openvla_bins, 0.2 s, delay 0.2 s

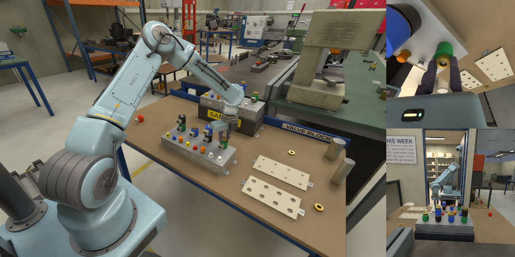R 150 36 775, 0 84 55, 92 -22 32, 27. Base. Camera 572, 0 -84 -55

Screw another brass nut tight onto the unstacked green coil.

128 129 126 128 168 154 0 128 128 128
